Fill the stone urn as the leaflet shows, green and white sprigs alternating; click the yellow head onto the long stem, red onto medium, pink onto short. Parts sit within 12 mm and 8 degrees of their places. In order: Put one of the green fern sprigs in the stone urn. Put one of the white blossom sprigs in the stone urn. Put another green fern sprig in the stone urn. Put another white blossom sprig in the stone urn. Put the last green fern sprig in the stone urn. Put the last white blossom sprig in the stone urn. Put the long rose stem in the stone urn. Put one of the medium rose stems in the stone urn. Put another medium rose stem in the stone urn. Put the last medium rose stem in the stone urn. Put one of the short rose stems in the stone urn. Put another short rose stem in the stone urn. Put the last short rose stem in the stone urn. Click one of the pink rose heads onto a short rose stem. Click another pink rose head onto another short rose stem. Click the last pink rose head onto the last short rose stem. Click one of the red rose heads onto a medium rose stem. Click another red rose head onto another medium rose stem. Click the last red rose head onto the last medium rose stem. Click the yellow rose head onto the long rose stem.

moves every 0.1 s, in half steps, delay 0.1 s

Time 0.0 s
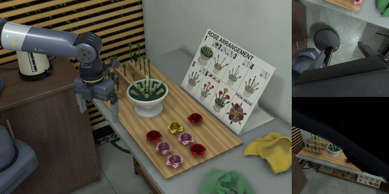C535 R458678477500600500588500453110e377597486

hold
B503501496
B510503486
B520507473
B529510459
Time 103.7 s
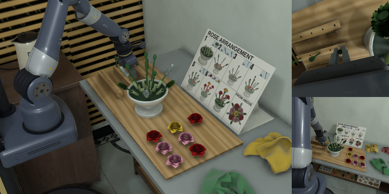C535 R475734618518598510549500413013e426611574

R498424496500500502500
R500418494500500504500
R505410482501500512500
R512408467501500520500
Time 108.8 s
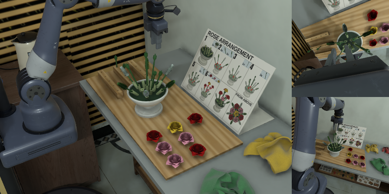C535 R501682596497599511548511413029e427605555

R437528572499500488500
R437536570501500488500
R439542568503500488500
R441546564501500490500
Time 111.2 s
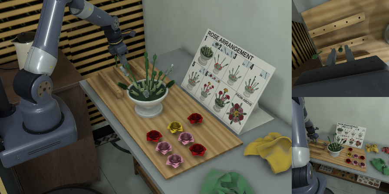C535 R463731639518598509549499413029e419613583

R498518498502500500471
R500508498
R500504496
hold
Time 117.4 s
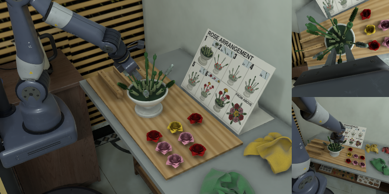C535 R482699568533588535550515415029e397595539

R467412540494500504500
R465440564494500506500
R464474584494500506500
R467504596492500505500
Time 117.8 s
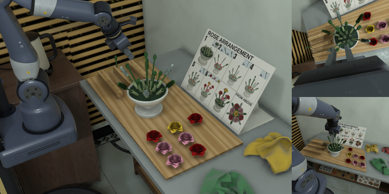C535 R475681577531590530549512414029e383595536

R471526598492500505500
R473544598494500506500
R473552596494500506500
R475554590494498506500
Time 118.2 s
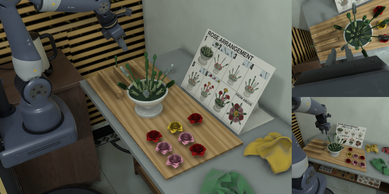C535 R468685598528593524549508413029e390595539

R477556591494498506500
R477556591494500506500
R475556590494500506500
R475556590494500506500
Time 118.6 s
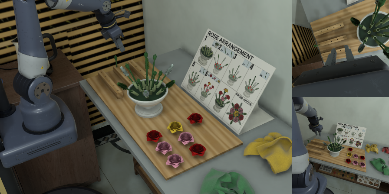C535 R463697618524595518549504413029e402597553

R475556590494500506500
R473554590496500506500
R473552588496498504500
R475548588496498504500
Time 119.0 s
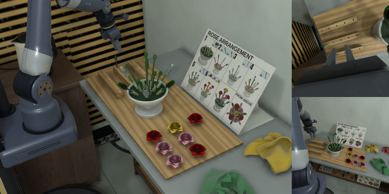C535 R458708636521597513548501412029e409604571

R476546584498500504500
R479538567
R484530547
R490524525
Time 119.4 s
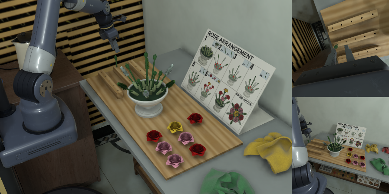C535 R452720656518598509548499413029e412613587

R495520510
R500516500
R500512498
hold
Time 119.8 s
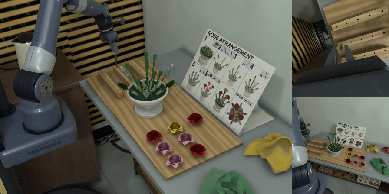C535 R451725660518598510549500413029e413616592

hold
hold
R500514496
R500530498
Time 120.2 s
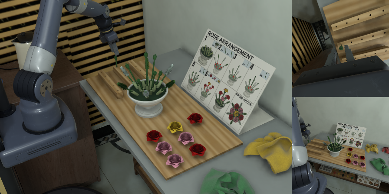C535 R451725660518598510549500413029e413617592

R500538498
R500536498
R500528498
R500516498500500500471
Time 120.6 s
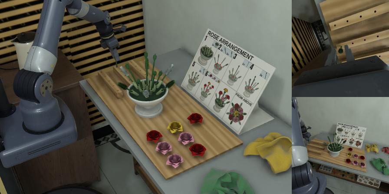C535 R451734660518598510549500413029e414620595

R498508498
hold
hold
hold
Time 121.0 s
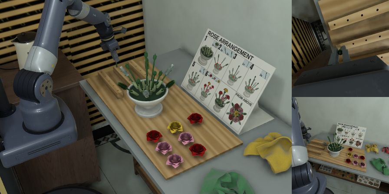C535 R451736660518598510549500413014e415621596

hold
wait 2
R500472496
R500442496
R500424496
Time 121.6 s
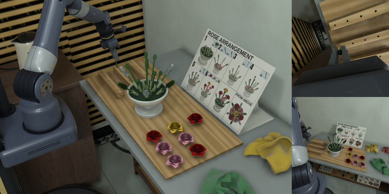C535 R451732660518598510549500413013e415620595

R503420492
R512424469
R526434442
R536450422498502498500
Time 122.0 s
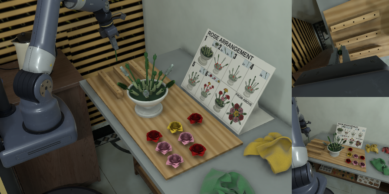C535 R453715656518598510549500413013e412613587

R541460411494504496500
R543468405490508493500
R545470401487514491500
R548472399483518487500
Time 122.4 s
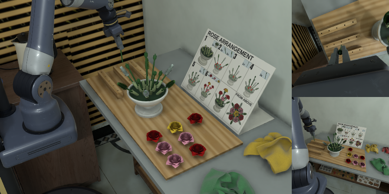C535 R462707636522597505545494411013e411605574

R548474399481520485500
R547474401479520484500
R549472401481520485500
R549476405485516487500
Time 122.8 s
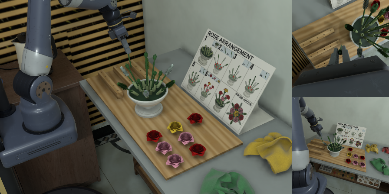C535 R473701615532594488530478407013e410602566

R547480413487512491500
R535490430
R526498450
R514508471
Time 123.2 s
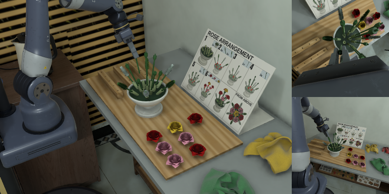C535 R482698598535591479522470407013e410600560

R507514484
R505514492
R502510496
hold
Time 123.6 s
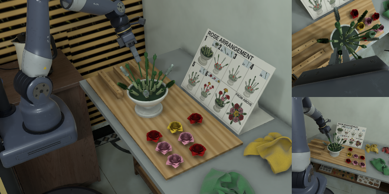C535 R483700595535591479522470407013e411600559

hold
hold
R500508496
R501516492502500502500
R503522490
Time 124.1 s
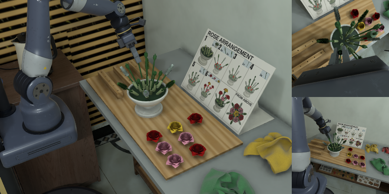C535 R483702595535591479522470407013e412600559

R505524490
R505528490
R503528490
R503522492
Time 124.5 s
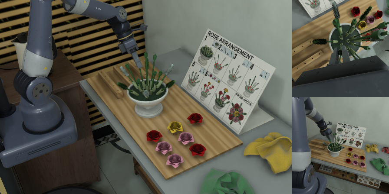C535 R484707593534592480523471407013e414601560

R502514494
hold
hold
R498500500
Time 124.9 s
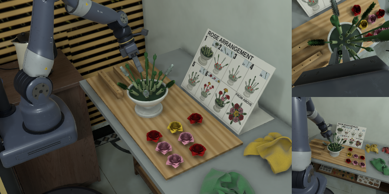C535 R485711592534592479523471407013e416602561

hold
R498500500500500500510
R498498500500500500507
hold
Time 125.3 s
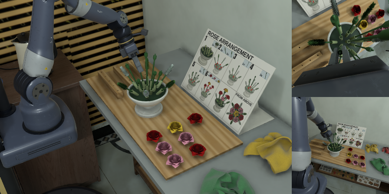C535 R485711592535591479522470407014e416602562

hold
R500498498
hold
hold
R495472508500500500509
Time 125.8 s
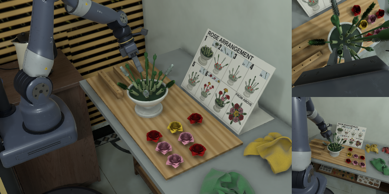C535 R485711592535591479522470407020e416602562

R491442517
R492420525
R502408528
R514400523502502500500
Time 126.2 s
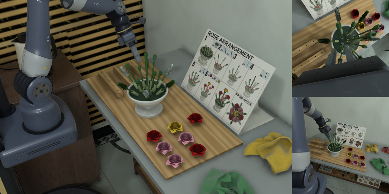C535 R484697597535591479522470407029e411600559

R524404506502504500500
R538422473504508500500
R552450444506512498500
R558482420508514499500
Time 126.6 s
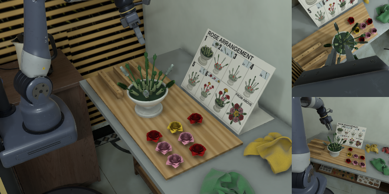C535 R490679595534592480518473406029e409599555

R555508412508514499500
R551524409508516497500
R549534409508518497500
R545542411508518497500
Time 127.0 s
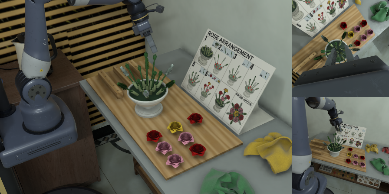C535 R503681577533593482506479402029e412599550

R543546413508518497500
R543550413508518497500
R540552415510518497500
R538556419510518497500
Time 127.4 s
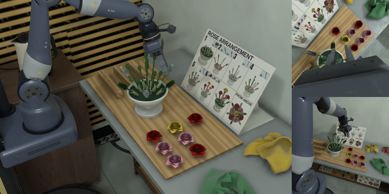C535 R512692558532593484493486401029e418600547

R538560419508518497540
R536566422508516497540
R536570426508516497540
R533576430508516497533
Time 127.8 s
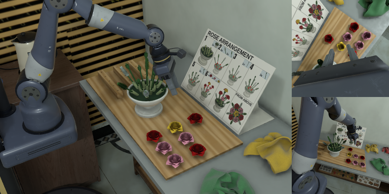C535 R521706540532594487479494402047e429604542

R529578438508514497500
R524586448506512498500
R521586463504510498500
R514572479
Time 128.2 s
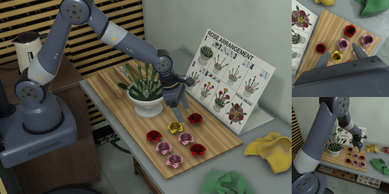C535 R527724527532594489469499405076e442612536

R505554492
R500540498
R498528500
R498516500
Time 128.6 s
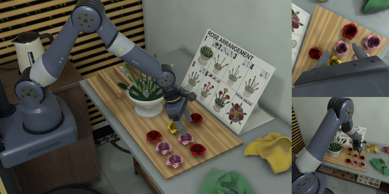C535 R528735526532594489468500405076e451619535

R498510500
R500504500
hold
R498498500
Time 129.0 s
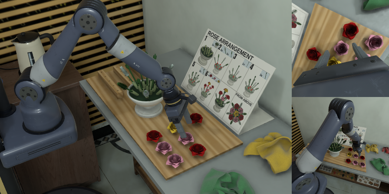C535 R528738526532594489468500405076e452620535

hold
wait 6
R496520502
R496540502
R498550500
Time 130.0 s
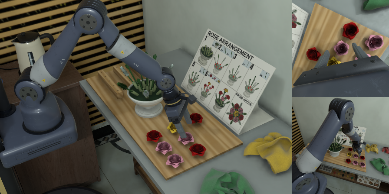C535 R528740526532594489468500405076e453621535

R500548500
R498540500
R498524500500500500460
R498510500500500500460
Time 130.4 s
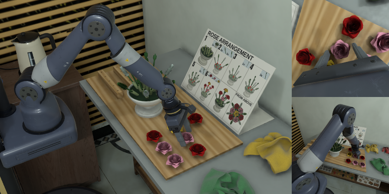C535 R528750526532594489468500405076e458627535

R498504500500500500460
hold
hold
hold
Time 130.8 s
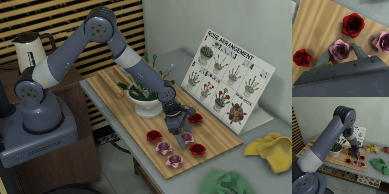C535 R528752526532594489468500405076e459628535

R498498498500500500460
R498498498500500500490
R500498500500500500490
R498498500500500500490
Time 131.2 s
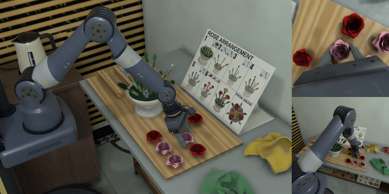C535 R528752526532594489468500405061e459628535

hold
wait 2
R500470500
R502438498
R506416500
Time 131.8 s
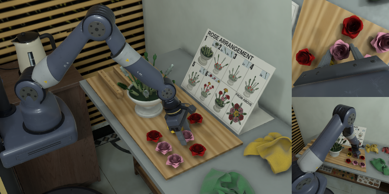C535 R528747526532594489468500405061e458626535

R512404501
R511398509
R509396517
R502400530
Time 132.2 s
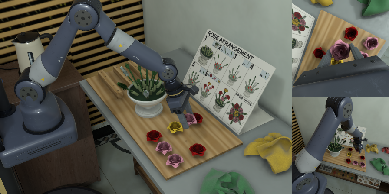C535 R531726527532594489468500405061e449617535

R495406542
R486412555498498498500
R479422565494496498500
R473432572492494497500
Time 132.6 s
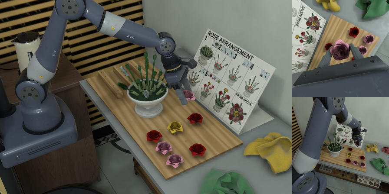C535 R529706537533594488469499405061e438609540

R468438578492492497500
R466444580492492497500
R464448580490492497500
R460452581490490495500
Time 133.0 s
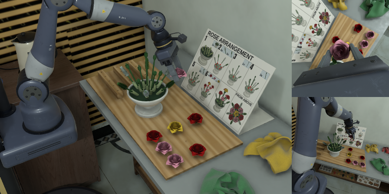C535 R522693555536592484474493404061e427604546

R458456581490490495500
R456456581490490497500
R456456581490490497500
R452460581490490495500
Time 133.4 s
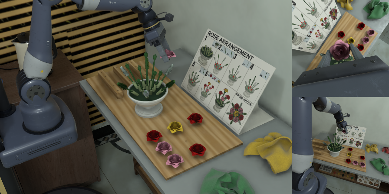C535 R513683573540589479482486403061e419601551

R448462580490490495500
R442472578490490497500
R438484574490492497500
R431512559490492497500
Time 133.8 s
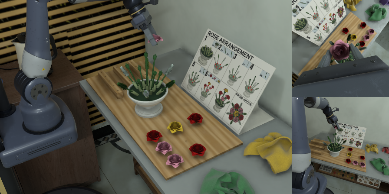C535 R501676591545586475489478403061e412599555

R431540541490492497500
R438562522492492497500
R450574504494492498500
R466564496496494498500
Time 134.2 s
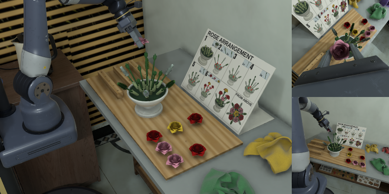C535 R487686599549583472494471404061e408599558

R479548492
R489534491498498500500
R495524492
R498516494
